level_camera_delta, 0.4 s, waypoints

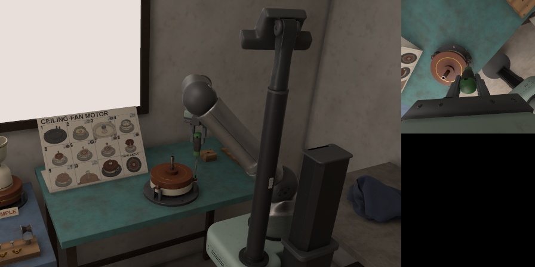R 34 706 1504, 0 100 0, 95 0 -33, 32. Camera 1748, 3 41 91, 100 -6 0

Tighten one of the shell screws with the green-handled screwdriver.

R502503501499611499468
